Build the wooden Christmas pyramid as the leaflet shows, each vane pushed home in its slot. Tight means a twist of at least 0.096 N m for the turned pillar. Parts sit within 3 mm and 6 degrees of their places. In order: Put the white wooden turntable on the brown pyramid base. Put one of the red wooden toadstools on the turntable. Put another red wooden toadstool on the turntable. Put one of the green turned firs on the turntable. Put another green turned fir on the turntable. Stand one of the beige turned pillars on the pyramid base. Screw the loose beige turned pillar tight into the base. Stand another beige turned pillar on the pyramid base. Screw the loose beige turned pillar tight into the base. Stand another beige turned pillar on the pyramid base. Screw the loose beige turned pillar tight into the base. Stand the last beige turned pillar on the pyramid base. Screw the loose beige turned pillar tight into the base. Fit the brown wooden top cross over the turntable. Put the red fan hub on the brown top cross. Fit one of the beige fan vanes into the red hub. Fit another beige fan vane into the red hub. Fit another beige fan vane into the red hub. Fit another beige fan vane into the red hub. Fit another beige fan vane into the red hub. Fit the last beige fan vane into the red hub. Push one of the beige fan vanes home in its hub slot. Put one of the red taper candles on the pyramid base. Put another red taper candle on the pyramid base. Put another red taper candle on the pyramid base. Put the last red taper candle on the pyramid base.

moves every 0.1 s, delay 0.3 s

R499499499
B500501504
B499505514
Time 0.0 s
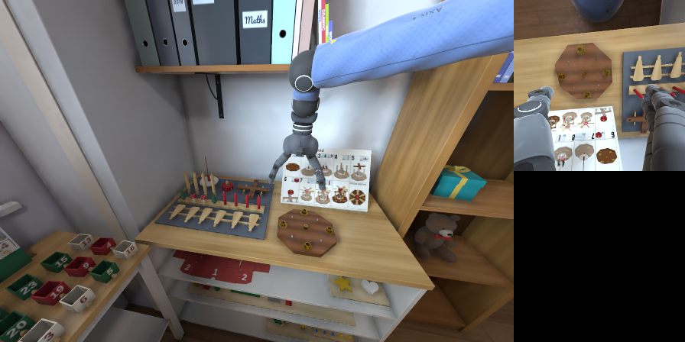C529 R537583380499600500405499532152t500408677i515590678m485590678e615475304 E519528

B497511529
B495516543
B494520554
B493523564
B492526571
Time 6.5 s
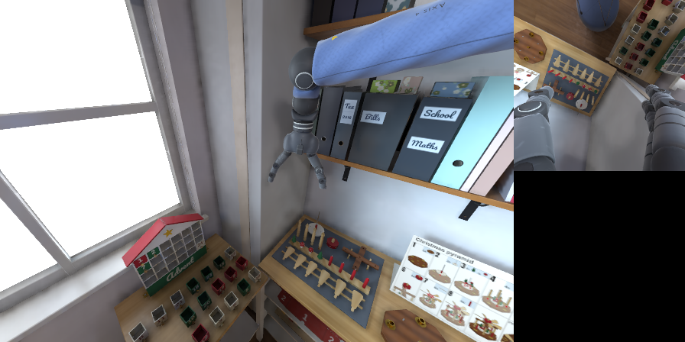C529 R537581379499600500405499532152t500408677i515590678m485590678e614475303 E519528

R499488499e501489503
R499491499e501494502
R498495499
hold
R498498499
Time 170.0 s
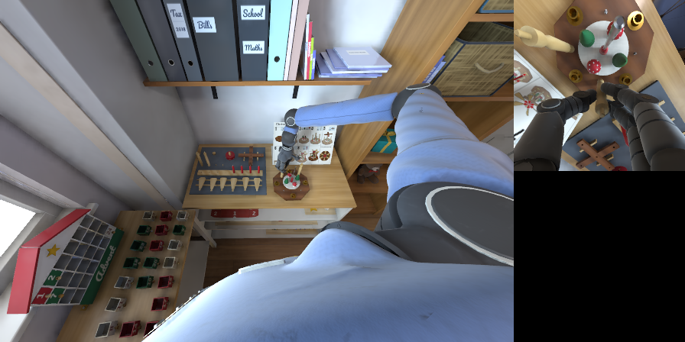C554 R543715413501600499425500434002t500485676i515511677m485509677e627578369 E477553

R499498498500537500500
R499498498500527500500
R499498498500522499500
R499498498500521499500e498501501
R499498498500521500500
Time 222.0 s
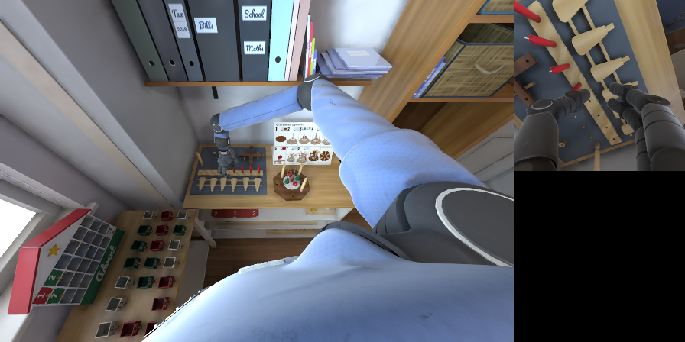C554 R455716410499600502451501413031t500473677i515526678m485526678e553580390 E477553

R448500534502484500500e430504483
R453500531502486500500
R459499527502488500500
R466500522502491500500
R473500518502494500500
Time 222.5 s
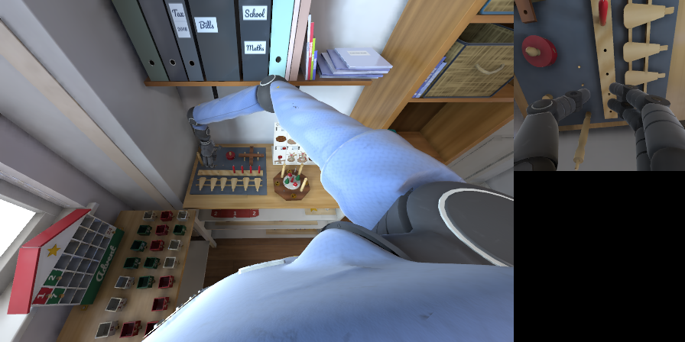C554 R427717429500600502483502401031t500473677i515526678m485526678e517579385 E477553

R481500512502496500500
R488499507502497500500
R494498504
R497498501501499500500
R499499499
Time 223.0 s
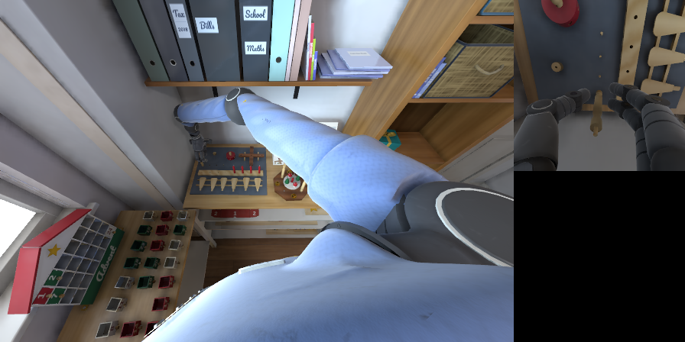C554 R412718439500600503497503400031t500473677i515526678m485526678e490584374 E477553

hold
hold
hold
hold
hold
R502499498
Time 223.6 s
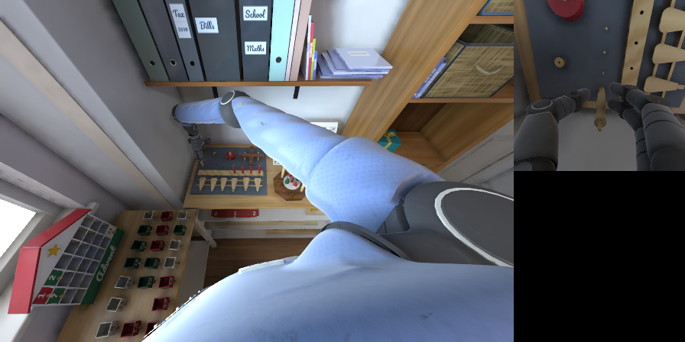C554 R411718440500600504499504400031t500473677i515526678m485526678e486585371 E477553

R503499498
hold
R501498497
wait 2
R494499498
R486500497
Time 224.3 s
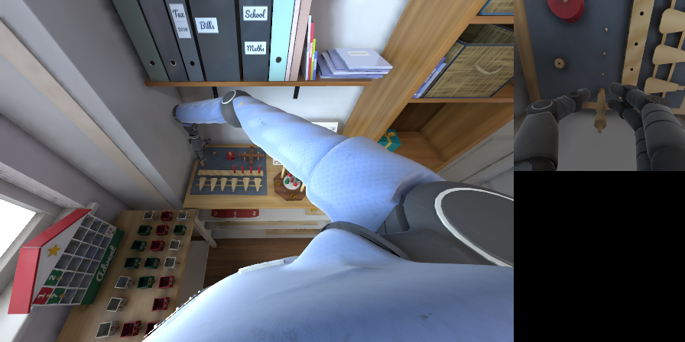C554 R411718440500600504499504400031t500473677i515526678m485526678e487585372 E477553

R484500496
R488499496
R494498497
R498498496t500503500i500498500m500497500
R502498497t500505500i500495500m500495500
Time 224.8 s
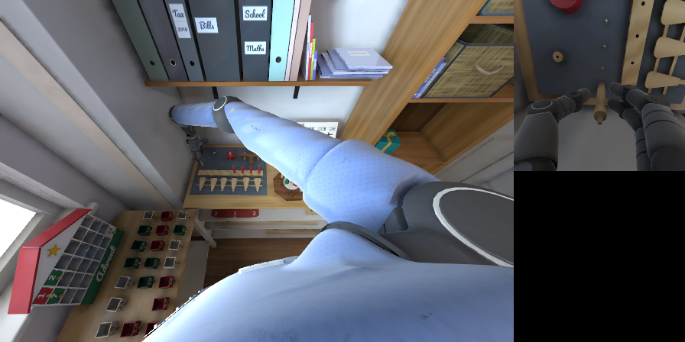C554 R406718440500600504499504400031t500473677i515526678m485526678e479588366 E477553

Rt500505500m500495500
Rt500505500i500495500m500495500
Rt500505500i500495500m500495500
Rt500505500i500495500m500495500
Rt500505500i500495500m500495500
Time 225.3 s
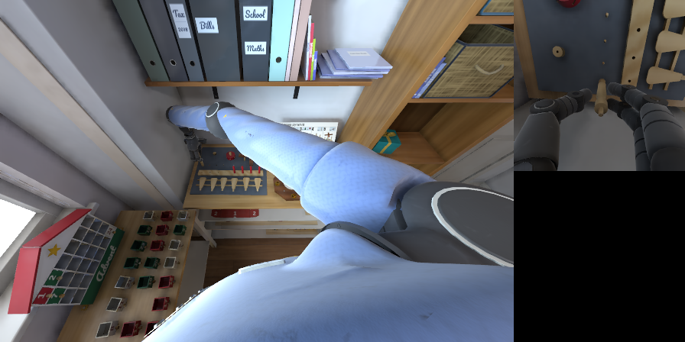C554 R404718441500600504499504400023t500477677i515522678m485522678e475589363 E477553

Rt500505500i500495500m500495500
Rt500505500i500495500m500495500
Rt500500499i500500499m500495500
Rt500499500i500501500m500494500
Rm500494500
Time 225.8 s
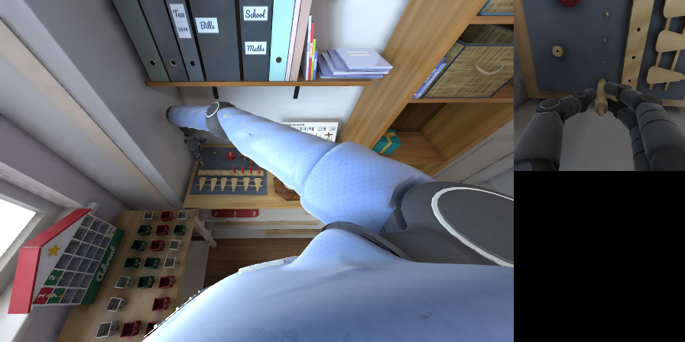C554 R404718441500600504499504400009t500484677i515516678m485515678e475589363 E477553

Rt500504499i500497500m500498499
Rt500508497i500495498m500497497
Rt500509497i500494498m500496497
Ri500493498
Ri500493498
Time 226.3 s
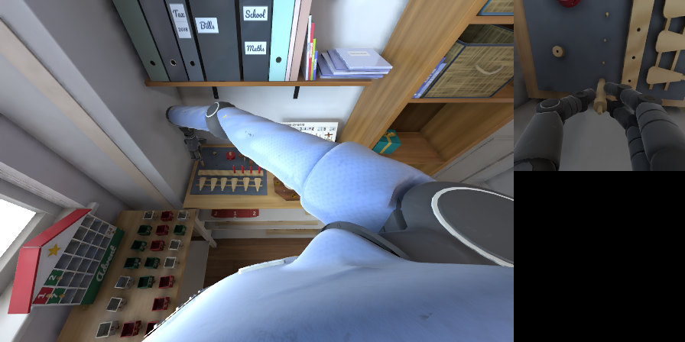C554 R404718441500600504499504400007t500483677i515516678m485510679e475589363 E477553

R502494496
R502488496i500492497m500498499
R506484496500496500500
R510482494500491500500
R520485488500486499500
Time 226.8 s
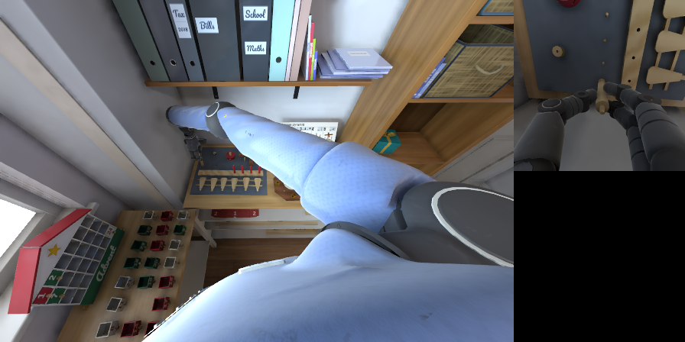C554 R404718440500600504499504400004t500486676i515516678m485508677e476589363 E477553

R528487484500483499500e545485528
R534489482500482499500t500508497i500491497
R540491479500480499500i500490496m500497499
R547494475499477499500t500509496m500496499
R554495472499476498500
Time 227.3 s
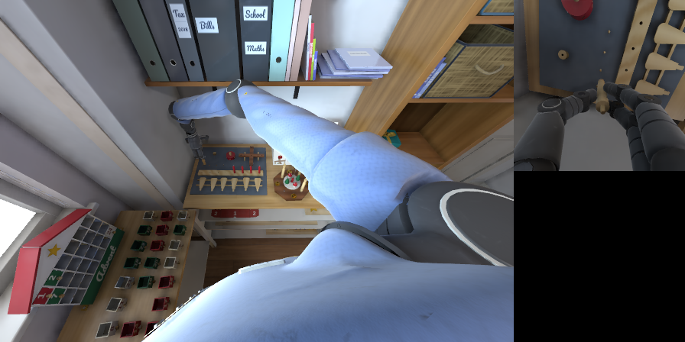C554 R412711437500600505517505402004t500486676i515516678m485508677e494577377 E477553

R559497471499475498500m500497499
R560498471499474498500i500489496
R562499471498473498500
R561499471498473498500e550481507
R562499472498472498500
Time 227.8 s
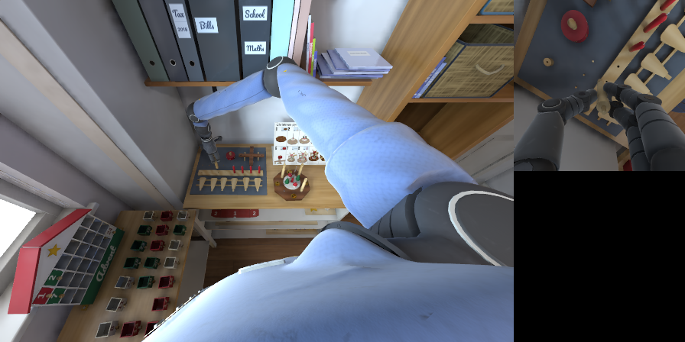C554 R437708424500600507555506417003t500486676i515516678m485508677e525566390 E477553

R562499473498471498500
R563498474498471499500
R563499475497471499500
R563498476497470498500e546482496
R563498477498469498500
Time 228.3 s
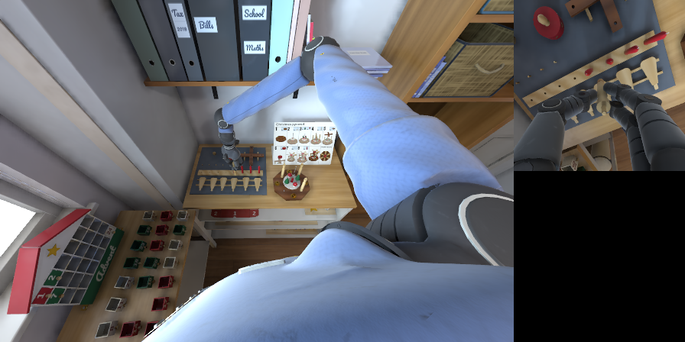C554 R469707409500600506589503454003t500486676i515516678m485508677e554555393 E477553

R562497478498469499500
R563499478498469499500
R563498479498469499500
R560498480499470499500m500499500e553495484
R556499481499473499500e564512478
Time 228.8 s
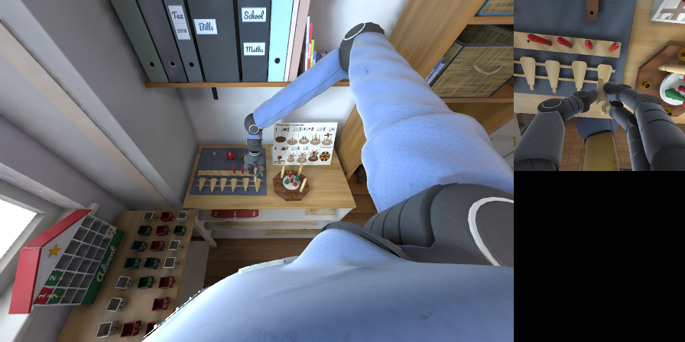C554 R502708397499600502600501507003t500486676i515516678m485508677e580546391 E477553

R549499483499476499500e566522474
R543500486498480499500e560526473
R534501489499484499500e547523475
R525501492499488499500i500488495e536519480
R516505493499493499500e522519486
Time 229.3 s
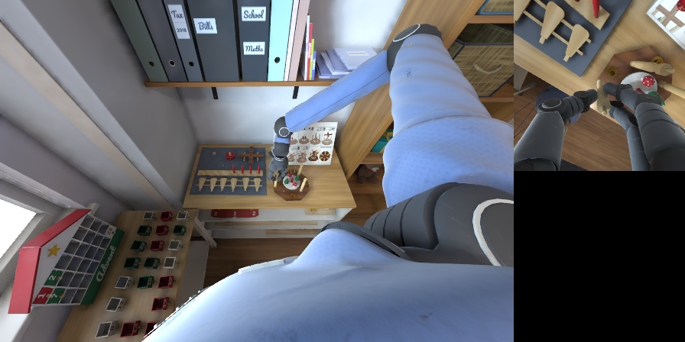C554 R532707388499600501583501556003t500486676i515516678m485508677e611547381 E477553

R507507497t500507498i500489496m500499500e513515492
R501507499t500505498i500490496m500500501e505511497
R499502499m500501500
Rm500500499
Ri500491496
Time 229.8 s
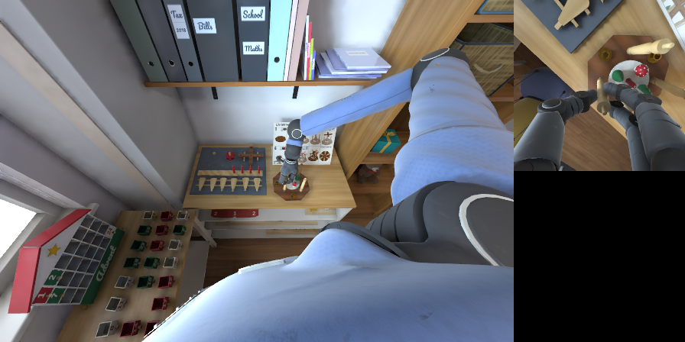C554 R544710384500600499571501570003t500486676i515516678m485508677e627557372 E477553

hold
hold
hold
hold
hold
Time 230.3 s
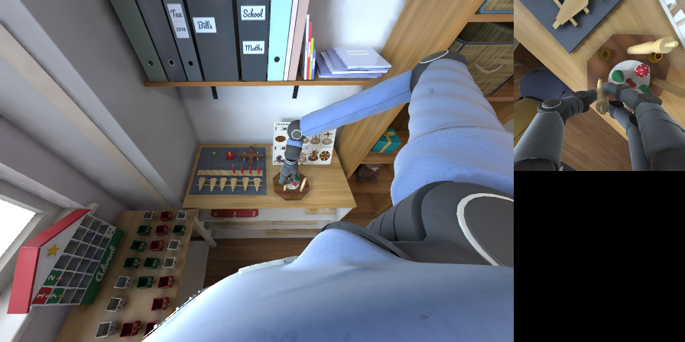C554 R544710384500600499571501570004t500486676i515515678m485508677e628557372 E477553

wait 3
R498498499
hold
R498499499
R499499499
hold
hold
R498500499
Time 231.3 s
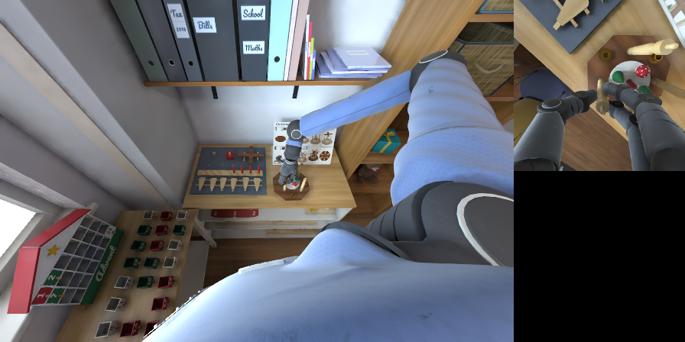C554 R543710384500600499571501570004t500486676i515516678m485508677e627558372 E477553

R497502498e502510498
R496503498e505511497
Re506510496
R500500499
R500501499
R499501499
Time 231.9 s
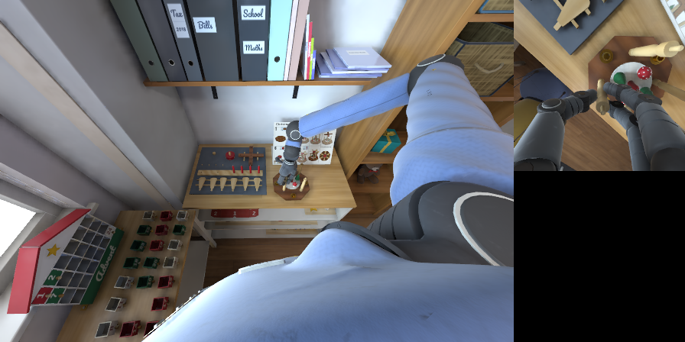C554 R542712384500600499571501570004t500486676i515516678m485508677e627560371 E477553

R499502499
R500502499
R500502498
R501501497
R501500497
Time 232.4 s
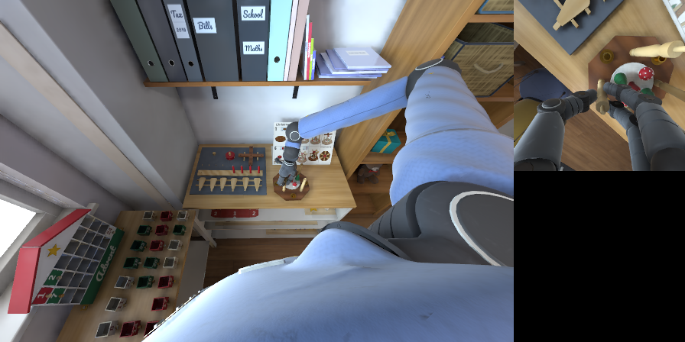C554 R542713384500600499571501570004t500486676i515516678m485508677e627562371 E477553

R501500497
Rt500507497i500491497m500499500
R500498499t500508497m500498500
R500498498t500509496
Ri500490496
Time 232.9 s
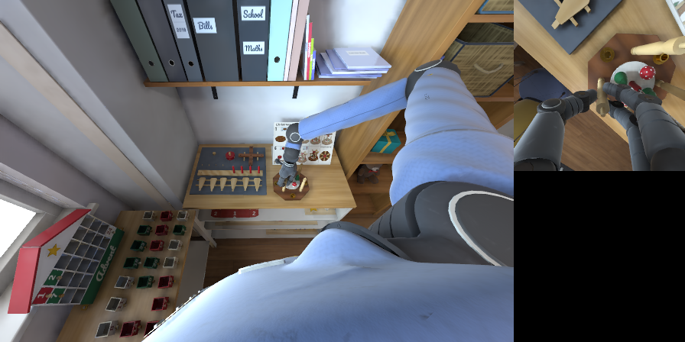C554 R543714384500600499571501570003t500486676i515515677m485509677e628563371 E477553

hold
hold
hold
R501499498500520500500
R500499498500541500500
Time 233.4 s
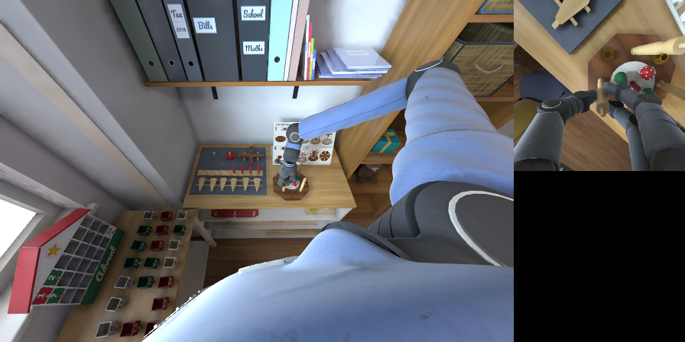C554 R543714384500600499571501570003t500486676i515515678m485509677e628563371 E477553

R499499499501551500500e506509495
R498499500501552500500
R498499501500552500500
R499499501500551500500e504508496
R499499501500551500500
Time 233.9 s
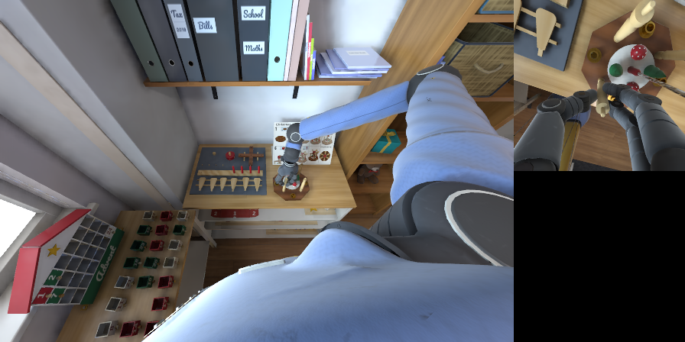C554 R542714384499600499598501521003t500486676i515514677m485509677e629565370 E477553

R500499501501551500500e504506496
R500499501501551500500
R501499501501551500500
R501499501500551500500e504506496
R501499501500551500500
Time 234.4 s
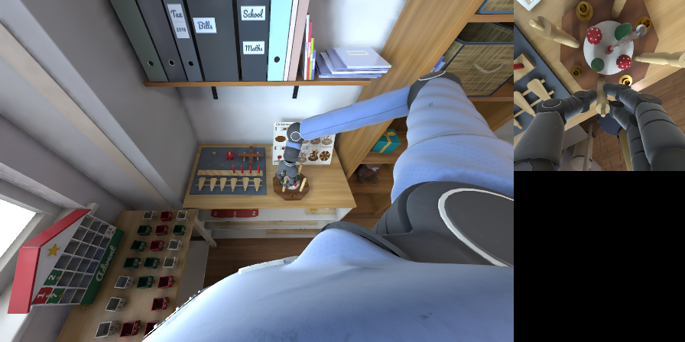C554 R542714385499600500575501434003t500486676i515515677m485509677e632569368 E477553

R502499501500551500500
R502499500501550500500e504505496
R502499499501550499500
R502499499500549499500
R502499499500549500500
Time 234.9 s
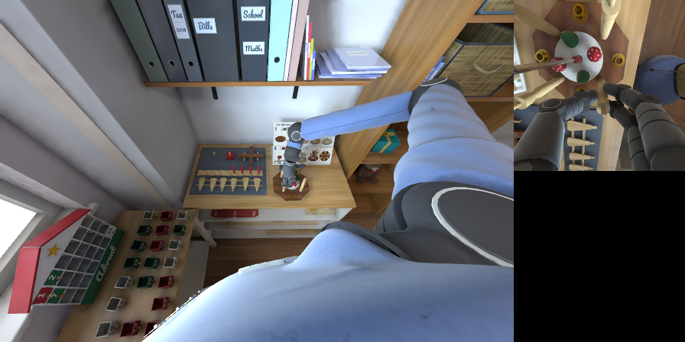C554 R543714386499600500492500400003t500487676i515515677m485509678e634572366 E477553

R502499498501549500500e504505496
R502499498501549500500
R502499498500549500500
R501499497500549500500e502505497
R501499497500548499500
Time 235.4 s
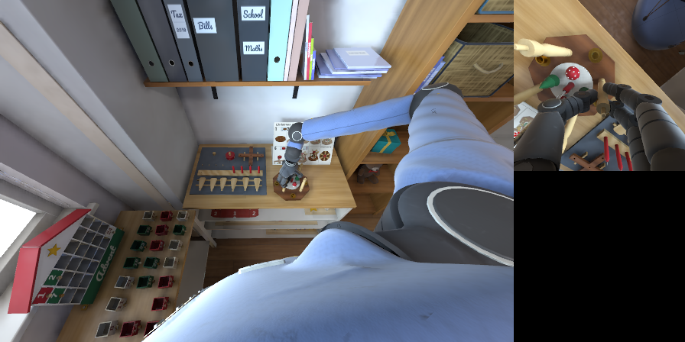C554 R544714386500600501417501444003t500487676i515515677m485509678e636575364 E477553

R500499497500548499500
R500499497500549500500e502505497
R500499497500549500500
R500499497500549500500
R499499497500549499500e501505498
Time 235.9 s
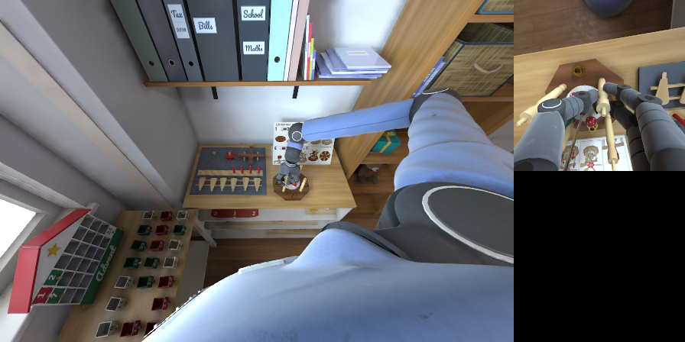C554 R545714385501600500404501530003t500487676i515515677m485509678e637578362 E477553

R499499497500549499500
R498499497501549499500
R498499497501549500500e501504498
R498499497500539500500t500505499i500494498m500499500
R499499498500521500500t500501500i500499500m500499500
